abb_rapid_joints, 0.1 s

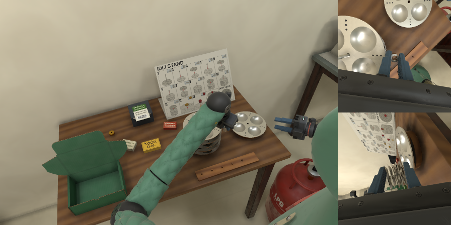R joints 38 91 -98 114 -101 -43 -104, 513 -546 95, 89 40 -20, -19 -8 -98, 39. L joints 45 4 -67 104 -136 92 7, 594 -286 180, 10 -35 -93, -96 -29 1, 16. Torso joints 850. Base. Camera 100 246 991, 63 -33 -71, -54 -83 -9
T_ROB_R: MoveAbsJ [37.8,90.9,-97.8,113.7,-101.1,-43.2,-104.2], vmax, fine, tool0;
T_ROB_R: g_MoveTo 38.7;
T_ROB_L: MoveAbsJ [44.8,4.5,-66.6,104.0,-135.8,91.8,6.7], vmax, fine, tool0;
T_ROB_L: g_MoveTo 15.7;
Set_torso [850.2];
Set_base [0.0,0.0,0.0];

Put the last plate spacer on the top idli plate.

T_ROB_L: MoveAbsJ [46.8,5.1,-63.3,103.5,-135.1,93.9,8.4], vmax, fine, tool0;
T_ROB_L: g_MoveTo 0.0;
